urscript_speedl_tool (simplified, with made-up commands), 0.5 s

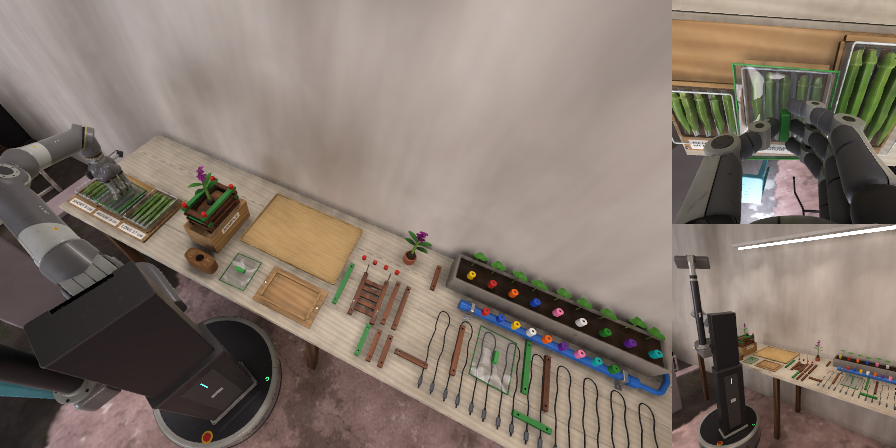R -889 1051 894, -3 100 -3, 90 2 -43, 10, tips 0 -17 175, 30 13 177, 0 16 179, -30 13 177. Base. Camera 1139, 5 81 58, 100 -6 0

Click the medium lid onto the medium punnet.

speedl(in_tool([-0.004, -0.001, 0.018, -0.02, -0.01, -0.01]), a=5)
rq_move(255)
set_thumb([0.000, 0.000, 0.000])
set_index([0.000, 0.000, 0.000])
set_middle([0.000, 0.000, 0.000])
set_ring([0.000, 0.000, 0.000])
set_base([0.000, 0.000, 0.000])
